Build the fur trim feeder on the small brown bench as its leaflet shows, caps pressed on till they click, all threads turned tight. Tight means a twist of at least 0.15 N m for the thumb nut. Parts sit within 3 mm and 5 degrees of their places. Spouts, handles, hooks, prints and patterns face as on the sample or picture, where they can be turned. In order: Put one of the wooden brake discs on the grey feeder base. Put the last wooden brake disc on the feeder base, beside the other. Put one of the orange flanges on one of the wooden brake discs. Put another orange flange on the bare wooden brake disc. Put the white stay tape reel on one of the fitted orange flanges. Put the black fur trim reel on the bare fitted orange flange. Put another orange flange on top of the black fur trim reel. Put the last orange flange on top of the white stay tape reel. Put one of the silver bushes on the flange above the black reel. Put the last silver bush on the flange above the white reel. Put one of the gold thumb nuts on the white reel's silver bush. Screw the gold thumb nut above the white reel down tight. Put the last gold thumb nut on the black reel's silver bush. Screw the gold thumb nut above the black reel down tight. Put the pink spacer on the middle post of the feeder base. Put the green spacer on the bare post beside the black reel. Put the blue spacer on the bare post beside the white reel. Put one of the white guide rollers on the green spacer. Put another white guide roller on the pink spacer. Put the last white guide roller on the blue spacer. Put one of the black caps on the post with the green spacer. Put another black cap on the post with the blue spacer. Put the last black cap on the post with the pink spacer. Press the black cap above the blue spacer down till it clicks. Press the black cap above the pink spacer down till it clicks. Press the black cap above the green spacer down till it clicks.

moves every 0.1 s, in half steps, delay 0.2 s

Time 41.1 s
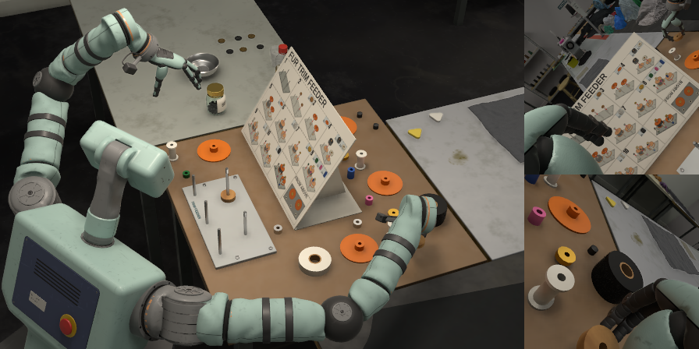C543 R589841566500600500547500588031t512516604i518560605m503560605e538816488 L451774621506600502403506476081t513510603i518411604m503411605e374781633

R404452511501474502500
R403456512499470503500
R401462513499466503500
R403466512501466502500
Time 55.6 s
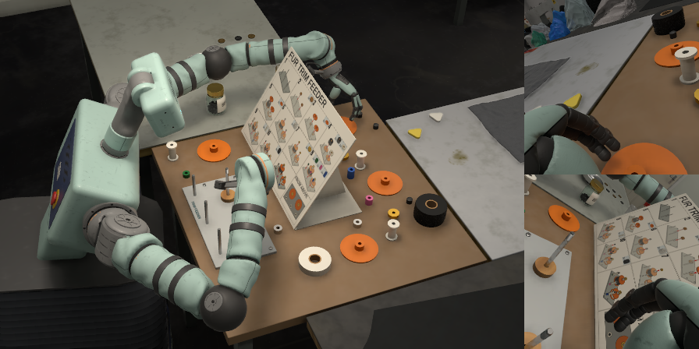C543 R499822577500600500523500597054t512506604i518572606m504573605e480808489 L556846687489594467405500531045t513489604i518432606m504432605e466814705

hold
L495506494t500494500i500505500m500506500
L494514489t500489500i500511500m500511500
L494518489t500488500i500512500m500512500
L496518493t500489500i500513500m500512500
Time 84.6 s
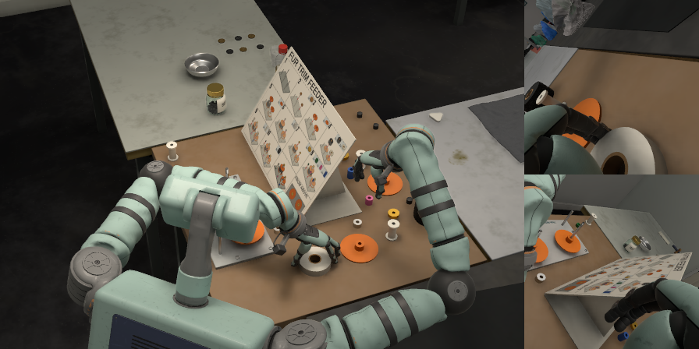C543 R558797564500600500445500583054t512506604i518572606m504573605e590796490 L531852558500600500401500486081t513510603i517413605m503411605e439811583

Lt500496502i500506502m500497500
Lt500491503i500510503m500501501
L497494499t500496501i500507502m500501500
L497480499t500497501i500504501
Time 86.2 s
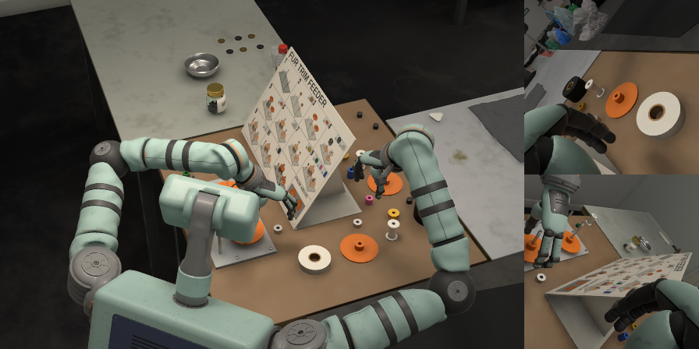C543 R558797564500600500445500583054t512506604i518572606m504573605e590797490 L505827572500600501401501490065t513500604i517421605m503422605e411799586

L499498498500500500500t500501500i500499500m500499500
L503492496t500507500i500494500m500493500
L510486493t500512499i500491500m500488500
L527498483i500491500m500489500
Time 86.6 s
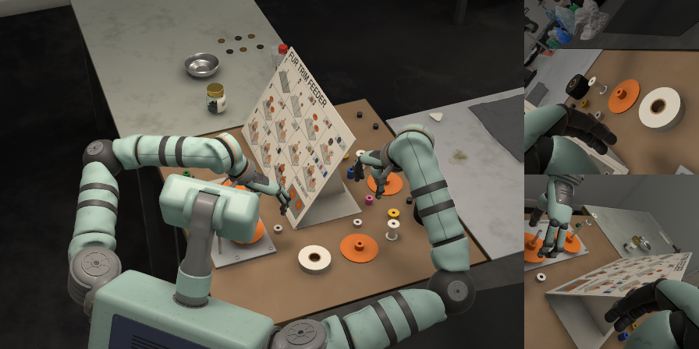C543 R558797564500600500445500583054t512506604i518572606m504573605e590797490 L503826573500600501401500490063t513499604i518423605m503423605e409798586

L549518472500498500500t500506499i500494499
L566532466
L574536461500498500500
L574540459
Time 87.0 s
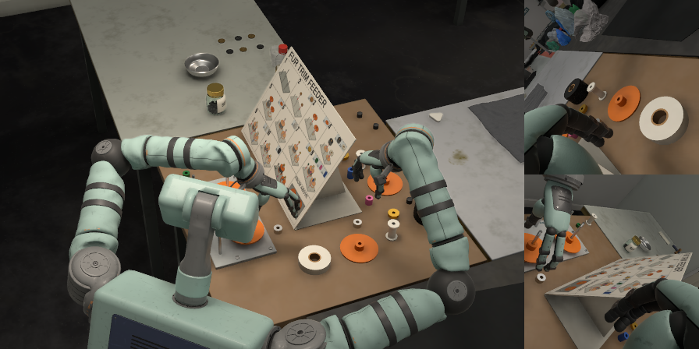C543 R558797564500600500445500583054t512506604i518572606m504573605e590796490 L509827570500600500401500489081t513510603i518413605m503411606e416798586

L572540460499496498500
L558540468
L538540478
L519536488
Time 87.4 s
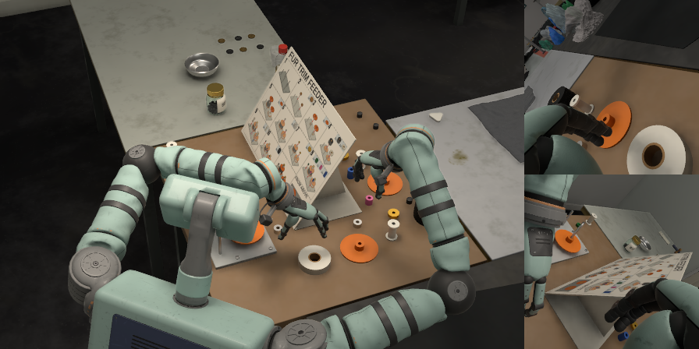C543 R558797564500600500445500583054t512506604i518572606m504573605e590796490 L526836562499600500401499488081t513510603i518411604m503410606e433801584

L504530495
L499518498
hold
hold
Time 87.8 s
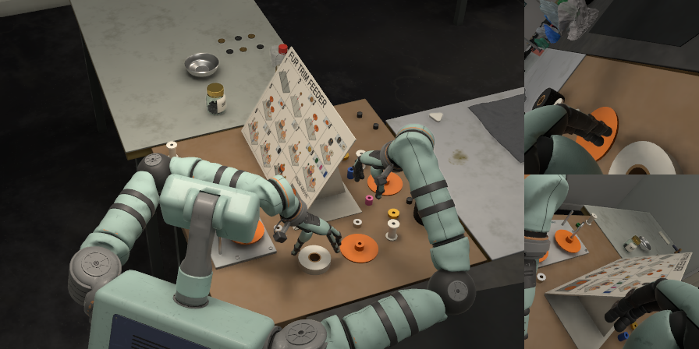C543 R558797564500600500445500583054t512506604i518572606m504573605e590796490 L531845559500600500401500487081t513511603i518411604m503410606e439806583

L496506497
L495516498
L496522500
L497522499
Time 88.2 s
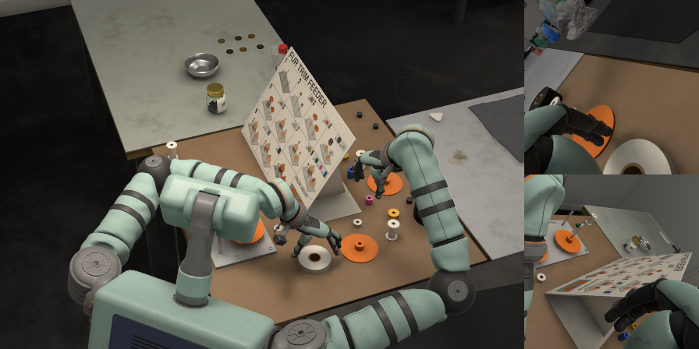C543 R558797564500600500445500583054t512506604i518572606m504573605e590796490 L531847559500600500401500487081t513511603i518411604m503410606e439807583

L496516497
L497508499
hold
hold
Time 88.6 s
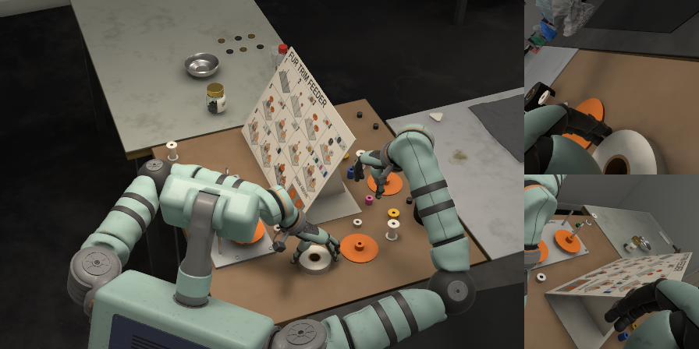C543 R558797564500600500445500583054t512506604i518572606m504573605e590796490 L531852558500600500401500487081t513511603i518411604m503410606e439811583

hold
Lt500495501i500508501m500506500
Lt500489501m500511500
Lt500492501i500507501m500511500
Lt500494500i500505500m500504500
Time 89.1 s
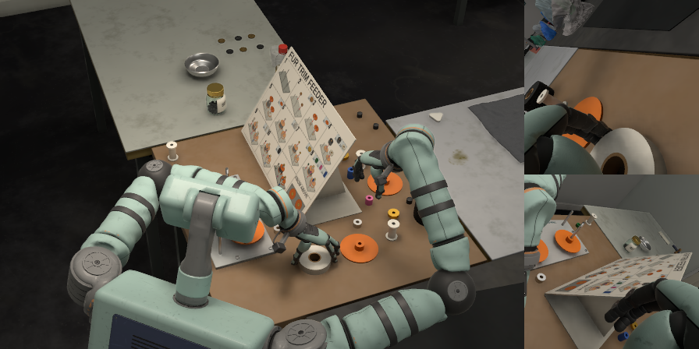C543 R558797564500600500445500583054t512506604i518572606m504573605e590796490 L531852559500600500401500487080t513508604i518416605m503414606e439811583

Lt500497501i500502501m500499500
Lt500490502i500505501m500501500
Lt500483502i499509501m500504500
Lt500482501i499512501m500506500
L497486499
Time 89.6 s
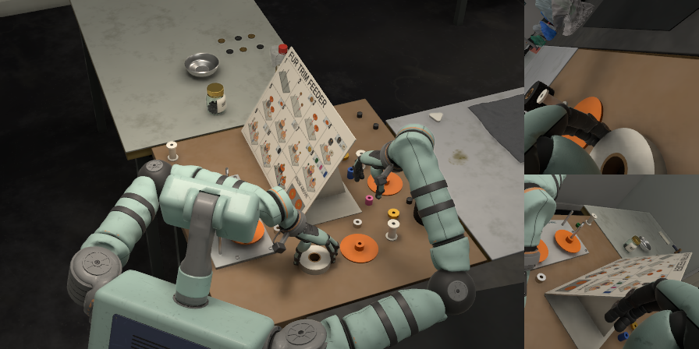C543 R558797564500600500445500583054t512506604i518572606m504573605e590796490 L531852559500600500401500487072t513503605i518419606m503418605e439811583

L497466499
L487452505m501506500
L468446512
L445444524
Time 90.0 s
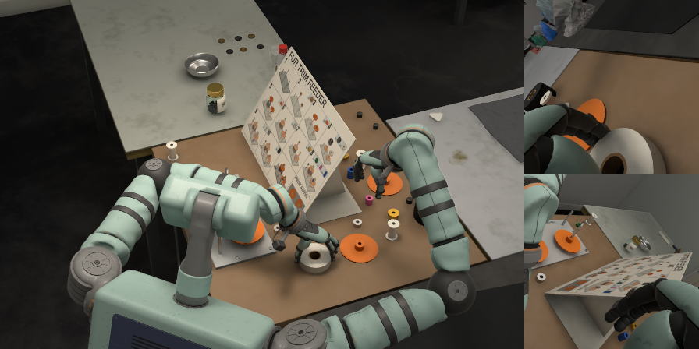C543 R558797564500600500445500583054t512506604i518572606m504573605e590797490 L531849559500600500401500487069t512501605i518419606m503419605e439809583

L426442536
L416440542
L412440544
L413440541501498502500
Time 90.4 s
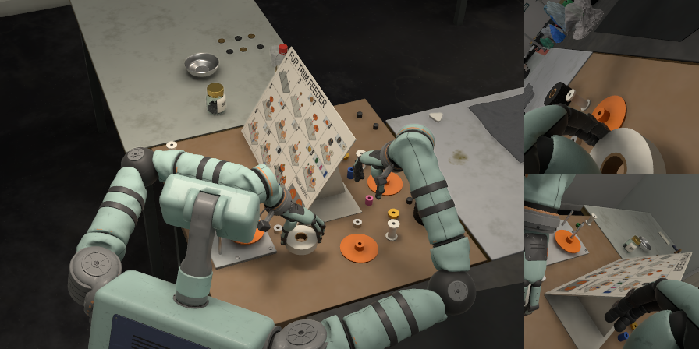C543 R558797564500600500445500583054t512506604i518572606m504573605e590796490 L520838564500600500401500487069t512501605i518419606m503419605e427803585

L415442540
L422448536
L431458532
L449480524
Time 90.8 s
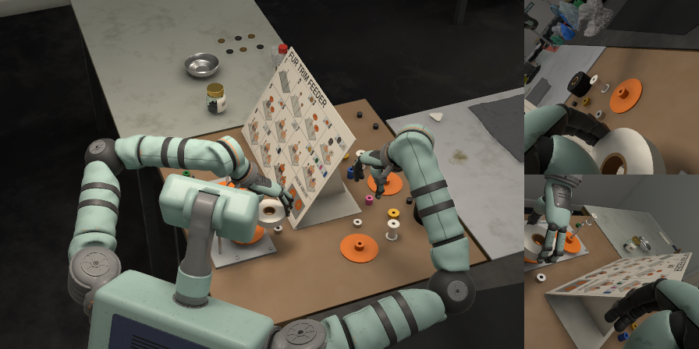C543 R558797564500600500445500583054t512506604i518572606m504573605e590797490 L502826573500600500401500486069t512501605i518419606m503419605e408797585

L469506514
L483522507
L494528501
L497524499
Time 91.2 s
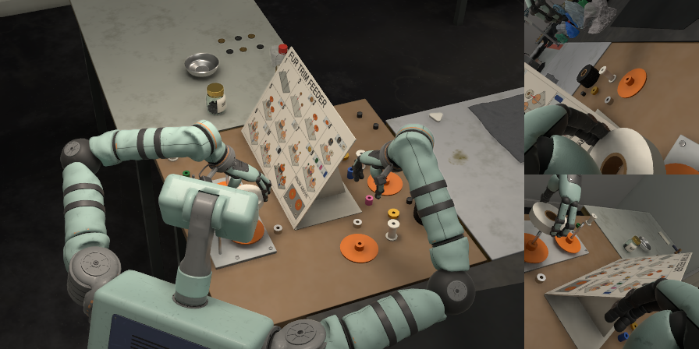C543 R558797564500600500445500583054t512506604i518572606m504573605e590797490 L491822579500600500401500486069t512501605i518419606m503419605e397796584

Lt502484501
hold
hold
L498504496
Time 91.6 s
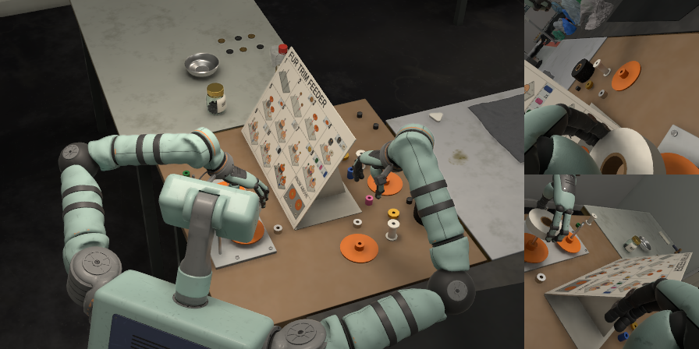C543 R558797564500600500445500583054t512506604i518572606m504573605e590797490 L490827579500600500401500486069t513501605i518419606m503419605e396799584

L498514496
L497522499
L497526499
L499528498t500484501
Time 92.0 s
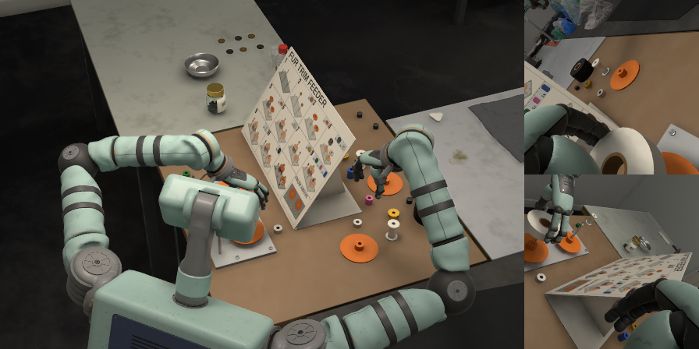C543 R558797564500600500445500583054t512506604i518572606m504573605e590797490 L490829579500600500401500486069t514501605i518419606m503419605e395800584

L498528496
L498524496
L499520498
L499516498
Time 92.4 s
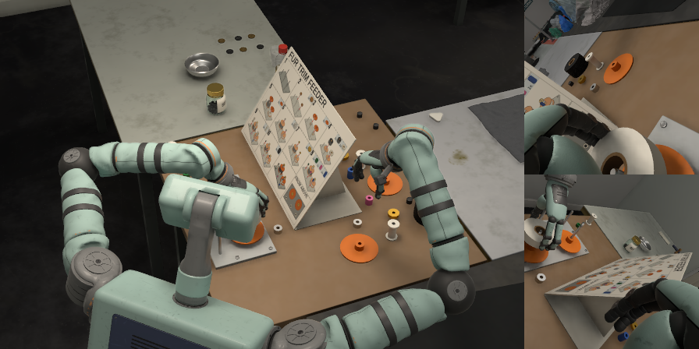C543 R558797564500600500445500583054t512506604i518572606m504573605e590797490 L490836579500600500401500486069t514501605i518419606m503419605e395803584

L497510499
hold
Lt499484500
hold
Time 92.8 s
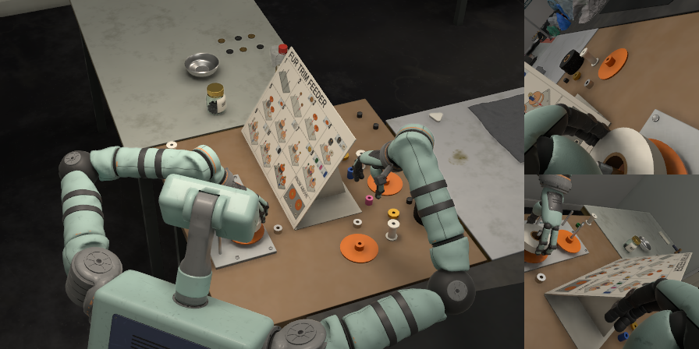C543 R558797564500600500445500583054t512506604i518572606m504573605e590796490 L490840579500600500401500486069t514501605i518419606m503419605e394806585

hold
L499500498
L499504498
L499504498
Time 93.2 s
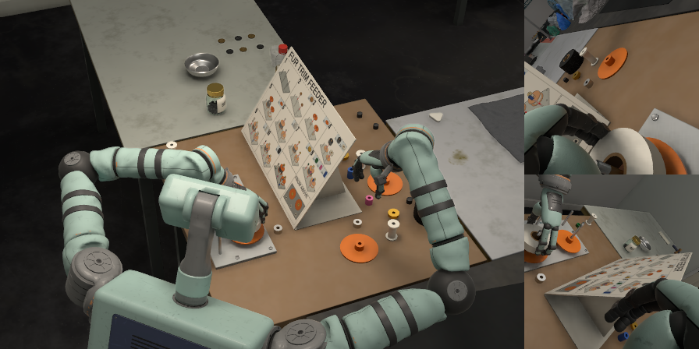C543 R558797564500600500445500583054t512506604i518572606m504573605e590796490 L490840579500600500401500486069t513501605i518419606m503419605e394806585

L499504498
L499506498
L499504498
L499504498
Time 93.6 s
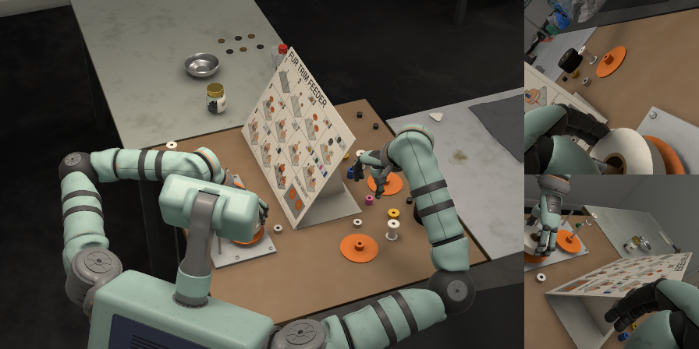C543 R558797564500600500445500583054t512506604i518572606m504573605e590797490 L490842579500600500401500486069t512501605i518419606m503419605e394807585

L497504499
L497502499
hold
hold
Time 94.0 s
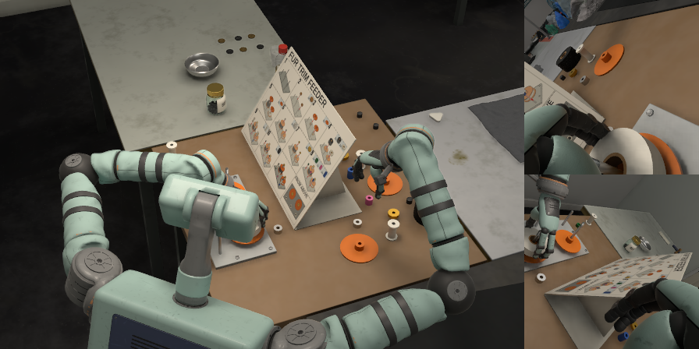C543 R558797564500600500445500583054t512506604i518572606m504573605e590797490 L490844579500600500401500486069t512501605i518419606m503419605e394808585

hold
L498500496
L498506496
L499506498
L499504498
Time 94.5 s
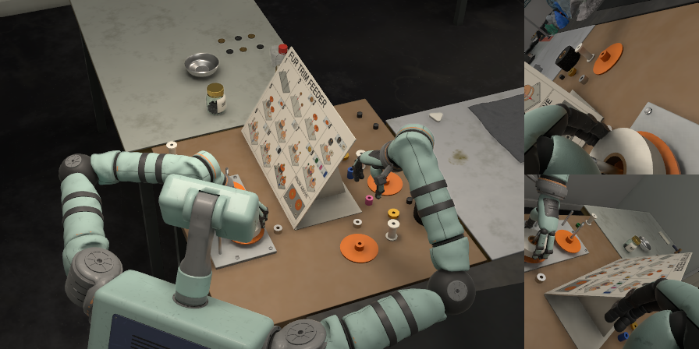C543 R558797564500600500445500583054t512506604i518572606m504573605e590796490 L490844579500600500401500486069t512501605i518419606m503419605e394808585

L499502498
hold
Lt501485501m500506500
hold
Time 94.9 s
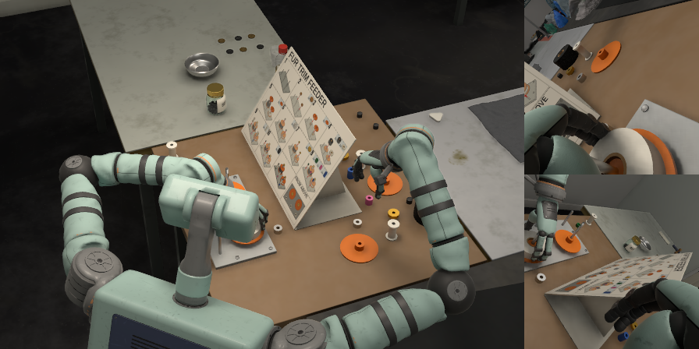C543 R558797564500600500445500583054t512506604i518572606m504573605e590796490 L490846579500600500401500486069t513501605i518419606m503419605e394809585

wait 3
Lt501488501i500508501m500504500
L499498498500498500500t500496500i500503500m500501500
Lt500501500i500499500m500499500
L498498496500502500500t500501500i500499500m500499500
L498496496500500500500t500501500i500498500m500498500
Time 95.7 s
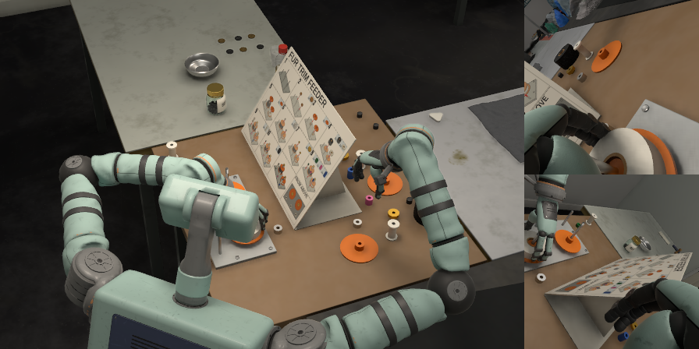C543 R558797564500600500445500583054t512506604i518572606m504573605e590797490 L490846579500600500401500485071t513502604i518419605m503419605e394809585

L499494498t500502500i500498500m500497500
L499486498t500506499i500495499m500494500
L499474498500502500500t500506499i500495499m500494500
L499466498t500505499i500496499
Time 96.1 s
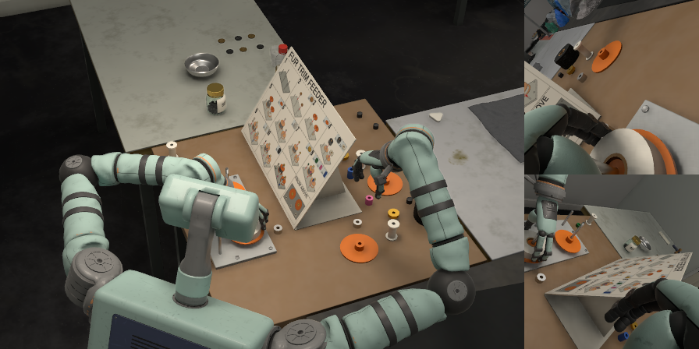C543 R558797564500600500445500583054t512506604i518572606m504573605e590797490 L490846579500600500401500485076t513505604i518416605m503416605e394809585

L499464498m501498500
L497476499
hold
Li500499500
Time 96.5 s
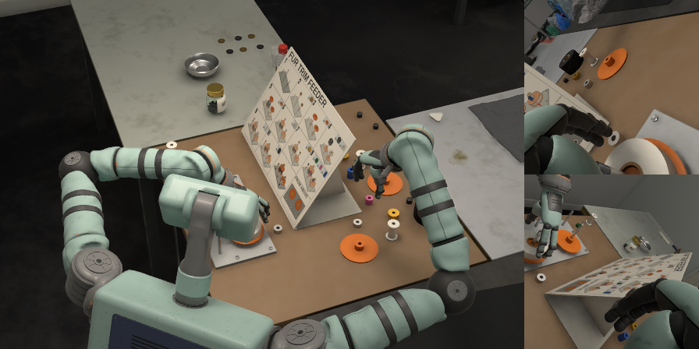C543 R558797564500600500445500583054t512506604i518572606m504573605e590796490 L490839579500600500401500486081t513511603i518412604m503411606e394806585

hold
hold
hold
L499480498
L499460498
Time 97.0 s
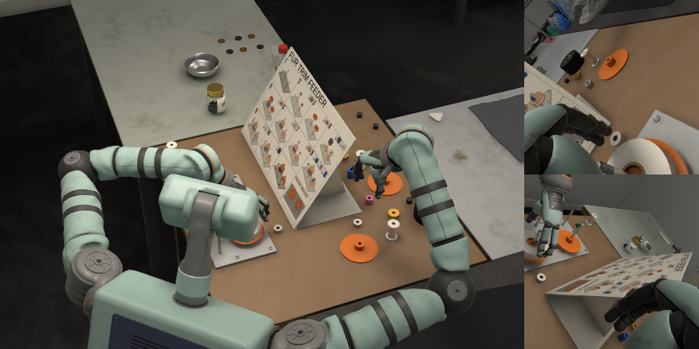C543 R558797564500600500445500583054t512506604i518572606m504573605e590797490 L490839579500600500401500486081t513511603i518410604m504411606e394805585

L499446498
L495442498500502500500
L478452498500504500500
L462468497500504500500
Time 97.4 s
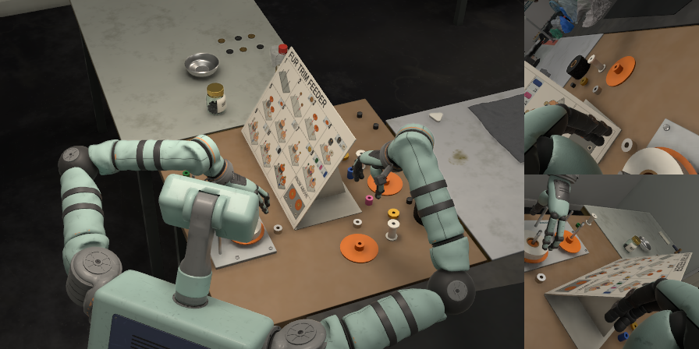C543 R558797564500600500445500583054t512506604i518572606m504573605e590796490 L490831579500600500401500486081t513511603i518411604m504411606e395802584

L443480498500506500500
L428486501500508500500
L430488500500506500500
L439488500500504500500
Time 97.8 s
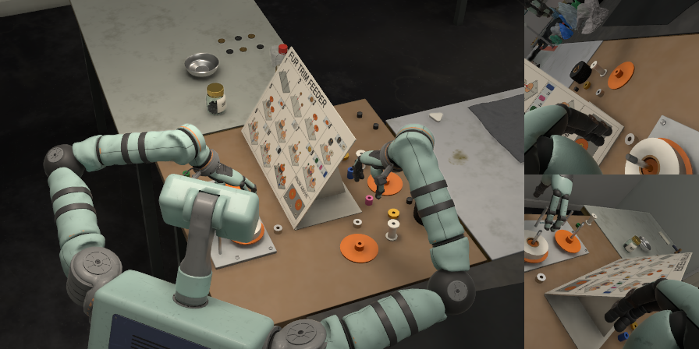C543 R558797564500600500445500583054t512506604i518572606m504573605e590797490 L480825579500600500400500490081t513511603i518411604m504411606e388798581

L455490501
L470494500498502501500
L485496501
hold
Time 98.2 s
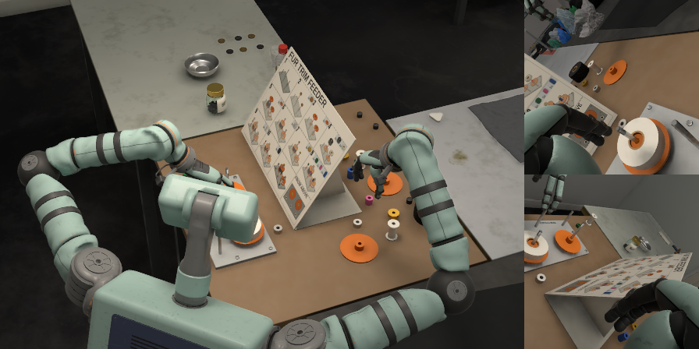C543 R558797564500600500445500583054t512506604i518572606m504573605e590797490 L469823579500600501400500493081t513511603i518411604m504411606e375797575

hold
hold
B499497504
B495490516
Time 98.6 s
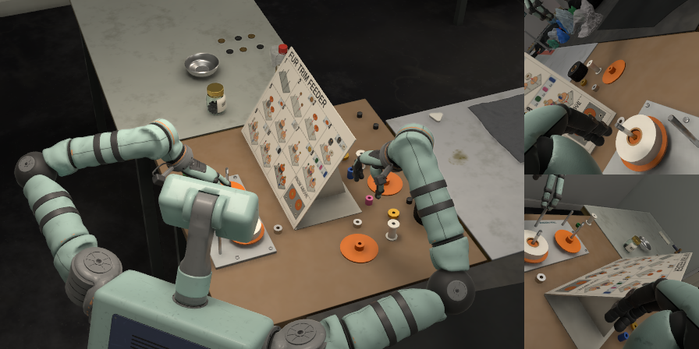C543 R558797564500600500445500583054t512506604i518572606m504573605e590797490 L467823580500600500400500494081t513511603i518411604m504411606e374797574

L500496496 B491479532
B487468547
B484461558
B482457564
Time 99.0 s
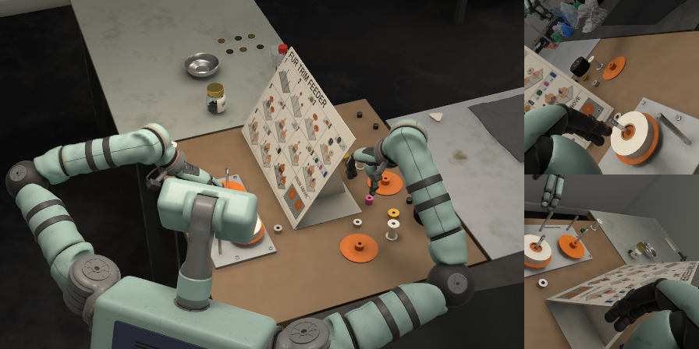C543 R554797567500600500439500579054t512506604i518572606m504573605e591797493 L463823576500600500401500487081t513511603i518411604m504411606e371797566

B482457565
B483459562
B486465553
B490474539
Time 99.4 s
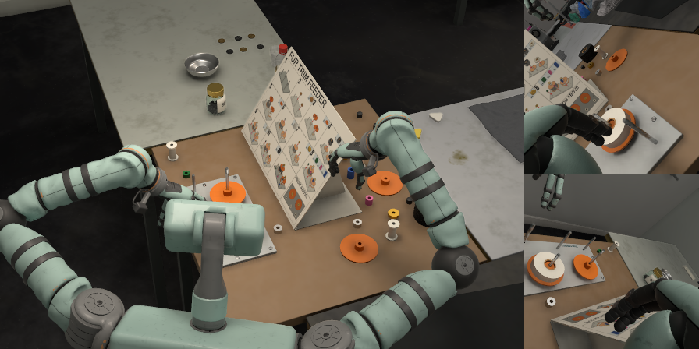C543 R545797570500600500425500566054t512506604i518572606m504573605e595796506 L454823561500600500405500468081t513511603i518411604m504411606e365797536

B494485523
hold
hold
hold
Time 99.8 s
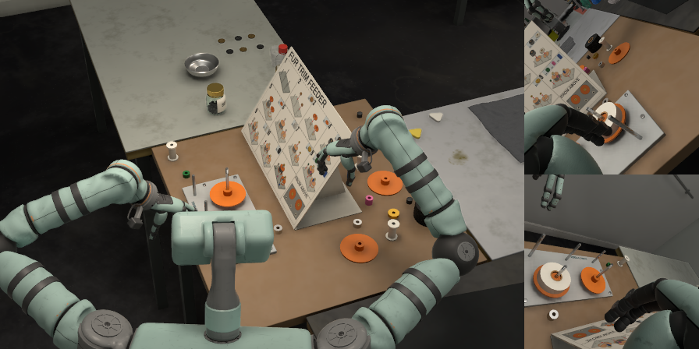C543 R541797572500600500419500558054t512506604i518572606m504573605e596797515 L451823554500600500409500458081t513511603i518411604m504411606e364797516

hold
hold
R521504501t500495500i500505500m500505500
R541512506500502500500t500490500i500511500m500510500
